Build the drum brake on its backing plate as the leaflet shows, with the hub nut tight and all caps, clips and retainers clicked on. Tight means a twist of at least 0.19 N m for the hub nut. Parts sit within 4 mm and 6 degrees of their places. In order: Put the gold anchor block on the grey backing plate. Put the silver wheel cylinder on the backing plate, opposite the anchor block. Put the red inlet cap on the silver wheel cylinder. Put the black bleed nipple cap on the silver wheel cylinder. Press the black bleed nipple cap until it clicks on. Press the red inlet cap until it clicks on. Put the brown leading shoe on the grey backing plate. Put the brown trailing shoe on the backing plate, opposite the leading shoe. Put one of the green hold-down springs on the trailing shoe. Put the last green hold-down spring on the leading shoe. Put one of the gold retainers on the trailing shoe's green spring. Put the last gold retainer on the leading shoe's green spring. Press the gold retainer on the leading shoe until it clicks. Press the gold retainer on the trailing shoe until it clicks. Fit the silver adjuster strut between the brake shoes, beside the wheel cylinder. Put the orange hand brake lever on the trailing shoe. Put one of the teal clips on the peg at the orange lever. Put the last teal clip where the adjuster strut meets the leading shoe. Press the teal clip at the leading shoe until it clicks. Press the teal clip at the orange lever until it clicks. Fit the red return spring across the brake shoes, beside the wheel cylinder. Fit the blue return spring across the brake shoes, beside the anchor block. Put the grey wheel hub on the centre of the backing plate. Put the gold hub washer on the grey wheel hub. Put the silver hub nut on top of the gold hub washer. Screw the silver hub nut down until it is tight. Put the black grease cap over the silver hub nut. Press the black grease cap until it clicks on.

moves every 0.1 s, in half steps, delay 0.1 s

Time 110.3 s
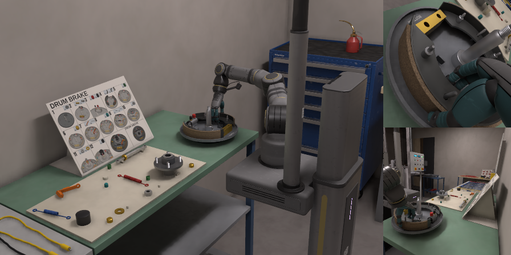C523 R525693744512599510445515418030t513518604i520561605m505558605e578643700

Rt500504500i500498500m500499500
Rt500499500i500501500m500501500
R500498500t500499500m500502500
Rt500499500i500501500m500503500
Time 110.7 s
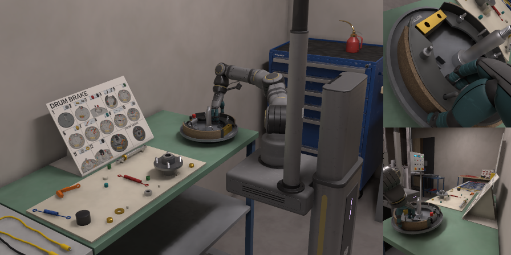C523 R526694744512599510445515418032t512516605i520563605m505559605e578643700

Rt500498500i500502500m500503500
Rt500495500i500505500m500508500
Rt501488500i500512500m500515500
Rt501488500i499515500m500517500
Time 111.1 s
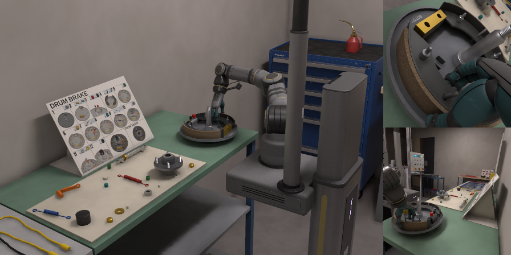C523 R525693744512599510445515418041t512513605i520567605m505565605e578643700

Rt500492500i500508500m501510500
Ri500501500m501502500
hold
hold
hold
